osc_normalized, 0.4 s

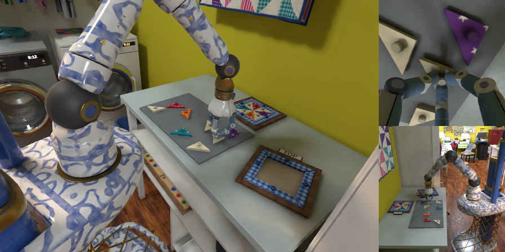R 451 -191 36, 1 -1 -100, -45 -89 0, 9, tips 0 -13 146, 12 6 146, -10 6 146. Base. Camera -168 -445 520, 70 43 -57, 55 -83 4

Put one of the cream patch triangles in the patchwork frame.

[-0.015, -0.086, 0.216, -0.039, -0.044, 0.000, 1.00, 0.000, 0.000, 0.000, 0.000, 0.000, 0.000, 0.000, 0.000, 0.000, 0.000, 0.000, 0.000]
